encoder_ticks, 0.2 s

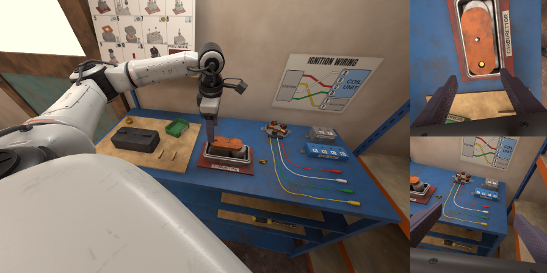R joints 23 64 34 141 -83 89 16, 382 -254 358, 73 47 -50, 56 -82 5, 128. L joints 88 62 -78 109 -94 97 -13, 459 311 143, 12 3 -99, -85 -52 -11, 76. Torso joints 375. Base. Head 42 43. Camera 132 56 499, 54 49 -68, 67 -74 0
2307,2771,2431,3656,1104,3061,2234,128,3045,2754,1166,3287,982,3149,1904,76,375,0,0,2048,2526,2536

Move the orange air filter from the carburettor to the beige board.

2308,2771,2432,3656,1105,3061,2234,128,3048,2639,1163,3174,1016,3184,1911,76,375,0,0,2048,2526,2536
